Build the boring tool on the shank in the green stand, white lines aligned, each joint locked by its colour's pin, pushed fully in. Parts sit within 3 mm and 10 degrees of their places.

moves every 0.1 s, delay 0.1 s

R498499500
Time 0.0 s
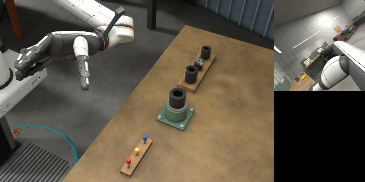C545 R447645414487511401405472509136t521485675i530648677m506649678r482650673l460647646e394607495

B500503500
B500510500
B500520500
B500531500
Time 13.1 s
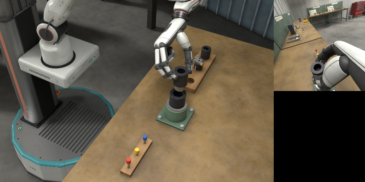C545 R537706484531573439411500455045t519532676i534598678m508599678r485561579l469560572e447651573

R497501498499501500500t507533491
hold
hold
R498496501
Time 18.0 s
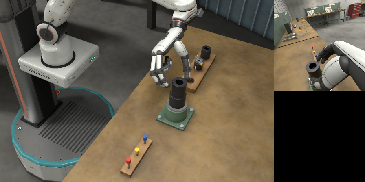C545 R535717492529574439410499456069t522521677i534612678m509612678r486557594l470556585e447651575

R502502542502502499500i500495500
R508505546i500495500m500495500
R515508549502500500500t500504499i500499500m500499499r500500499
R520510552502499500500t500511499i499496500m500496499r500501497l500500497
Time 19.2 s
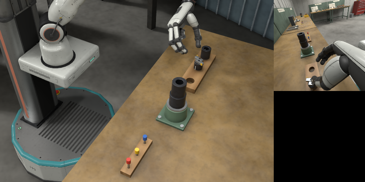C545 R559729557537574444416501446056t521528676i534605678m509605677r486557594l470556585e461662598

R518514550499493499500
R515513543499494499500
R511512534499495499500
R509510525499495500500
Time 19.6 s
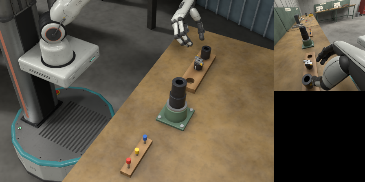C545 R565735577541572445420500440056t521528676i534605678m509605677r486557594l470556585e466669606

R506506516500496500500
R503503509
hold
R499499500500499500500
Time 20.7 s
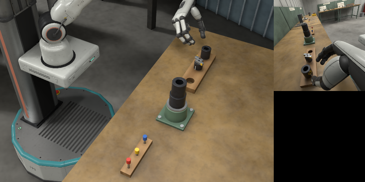C545 R568737581543572446422499437056t521528676i534605678m509605677r486557594l470556585e467671609

hold
hold
R501501497
R504504493
R507509488500500499500
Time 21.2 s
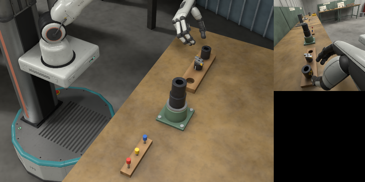C545 R569738580543572446422499437056t521528676i534605678m509605677r486557594l470556585e468672608

R510512485
R512511483
R512510484
R510506486
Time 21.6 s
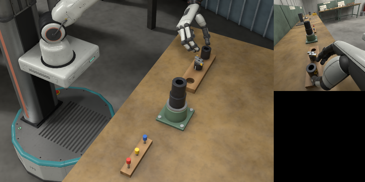C545 R574743573543572446422500437056t521528676i534605678m509605677r486557594l470556585e472677606

R507504489t500502500i500498500m500498500
R504502493t500508500i500492500m500493500
R502501496t500511500i500489500m500489500
Rt500510500i500489500m500489500
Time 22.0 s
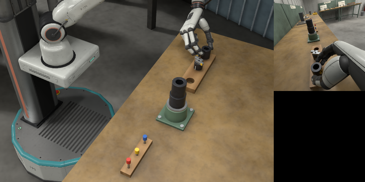C545 R577745570544572446422500437042t521535676i534598678m509599678r486557594l470556585e474680605

Rt500501500i500494500
R499498499t501509498i499497499m500498499r500500498l500500498
R499499499t503523494i498492497m500493496r500500496l500500496
Rt504532490i498487496m500489495r500500496l501501496
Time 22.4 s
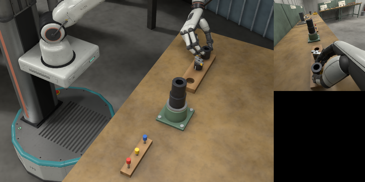C545 R577745570544572446422500437037t521537676i534595678m509595677r486557591l470556583e474679605

Rr500500496l501501496
Rt503531491i498483496m499485495r500500496l501501496
Rr500501496
Rr500501496l500501497
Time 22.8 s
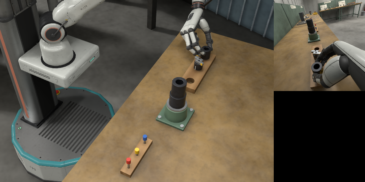C545 R577745570544572446422500437036t521538676i534594678m508595677r486557586l470557578e474679605

Rt503532490r500501496l500501497
hold
R499496500r500501497l500501497
R499493499
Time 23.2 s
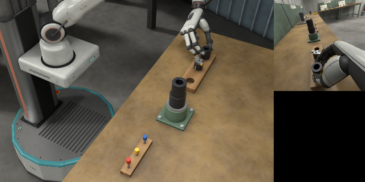C545 R577745570544572446422500437036t521538676i534594678m508594677r486558582l470558575e474679605

R499487498r499502498l500501498
R499479496
R500472491501498500500
R500469483503496500500i498484495r500502499
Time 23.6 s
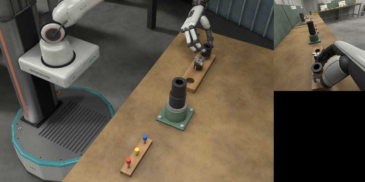C545 R578739569544572447423500437036t520538676i534594678m508595677r486560580l469559572e473678604

R500464473504493501500
R499463466505491501500
R497464458505489501500
R494466453505488502500
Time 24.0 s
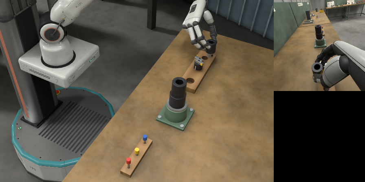C545 R579724554549577459432504427035t519538676i534594678m508594677r486561580l469559572e464665595

R489467450504487502500
R485468450503487501500
R481470453503488500500t507531490i497484495m500487495
R479471456502489500500
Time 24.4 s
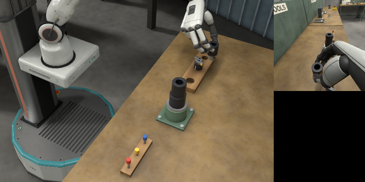C545 R575713535553580472445507416035t519538676i534594678m508594677r486561580l469559572e454655587

R476473457501490499500
R474474458500490498500
R472475459500491498500
R471476462499491497500
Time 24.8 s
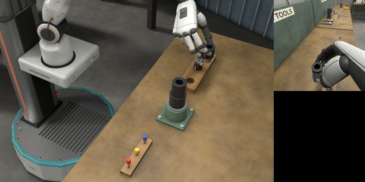C545 R564701515558580484461510408035t521538676i534595678m508594677r486561580l469559572e435644580

R468477462498492496500
R465478461497493496500
R464482461496493496500
R463486461495493496500
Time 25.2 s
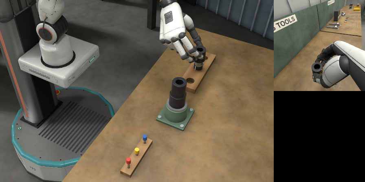C545 R551693498564576489474508404035t521538676i534595678m508594677r486561580l469559572e419639579

R465492465494494497500
R468497470494495498500
R476503478495496499500
R483505485497498499500
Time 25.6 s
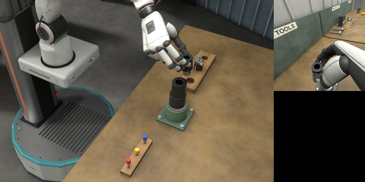C545 R539692486568573490483502402035t521538676i534595678m508594677r486561580l469559572e411638581

R491504493
R496502497499500500500
R499500500t504531491i497482495
hold
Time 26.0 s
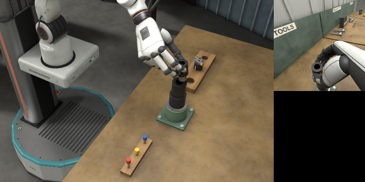C545 R536694482568572490485500401035t521538676i534595678m508593677r486561580l469559572e409638581

hold
hold
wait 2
R498497502
hold
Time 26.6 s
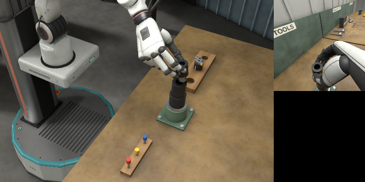C545 R536694482568572489484500401035t521538676i533595678m508593677r486561580l469559572e409638581

hold
hold
R499498500500500501500
R499498501500501503500
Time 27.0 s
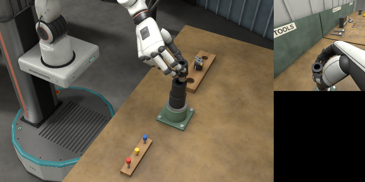C545 R536694483568573489484500401035t521538676i533595678m508593677r486561580l469559572e409638581

R500499501500501505500
R500499501500501506500
R500500501500500506500t503531490i498482494m500488496
R499501502500500505500
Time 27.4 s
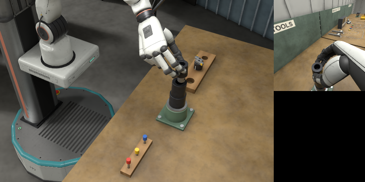C545 R536695483561579489483499401035t520538676i533595678m508593677r486561580l469559572e412638580

R499505501500500503500
R499508500
R498511500
R498514500
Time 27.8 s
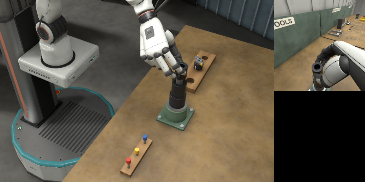C545 R536699483558580489483498401035t520538676i534594678m508594677r486561580l469559572e413638579

R500512500
R499507501
R498504501
R499502500t506531490
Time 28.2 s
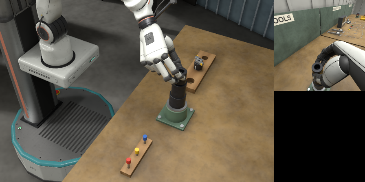C545 R536704483559580489483498401035t519538676i534594678m508594677r486561580l469559572e414639579

R499500500
hold
R499500501
hold
R499501500t503524493i498486496m500491497
R499500500t501508498i499495499m500497499
Rt500499500i500501500m500501500
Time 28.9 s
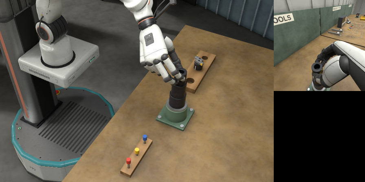C545 R536705483559580489483498401035t521538676i534595678m508594677r486561580l469559572e414639579

Rt500499500i500501500m500501500
R500499501t500499500i500502500m500502500
Rt500498500i500502500m500502500
Rt500497500i500503500m500504500
R499499500
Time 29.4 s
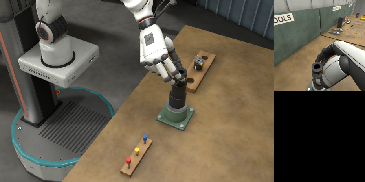C545 R536705483559580489483498401041t521535676i534598678m508597677r486561580l469559572e414639579

R497499500i500501500
R494499501t500497500i499502500m500502500r500497504l501498505
R490497503500500501500t500494500i499505500m501506501r500495506l500498504
R485496504r500499507l501497508
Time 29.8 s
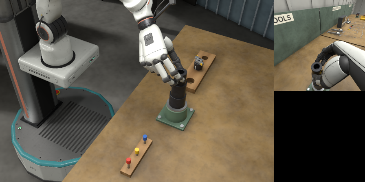C545 R535705483559580489483498401048t521532676i534601678m508601677r486559582l469558575e412638580

R480497507502500501500i500503500r500499505
R477500512504499502500l500500504
R478503517506496504500r500500503l500500503
R481507522508493506500r500500503
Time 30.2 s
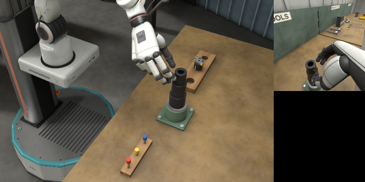C545 R528704487557582491484500401056t521528676i533605678m509605678r486557588l469556581e407637583

R489511527509489508500r500500503l501500502
R497514531510486508500r500500503l501500502
R504516533509483508500
R510517534508481507500
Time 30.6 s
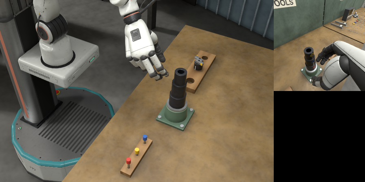C545 R522710501547587512501513401057t521527676i533605678m509605678r486557593l470556584e403637585

R515516533507479506500r500500501
R518514531507478504500
R520513527505479502500
R521512524504479500500
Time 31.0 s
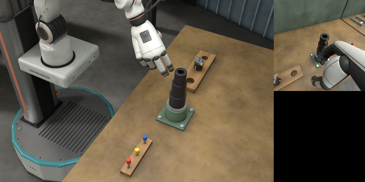C545 R528717516532589533529524407057t521527676i533605678m509605678r486557594l470556585e409638582

R522512522504479499500
R522511519503481498500
R522511517502482496500
R523511514502482495500
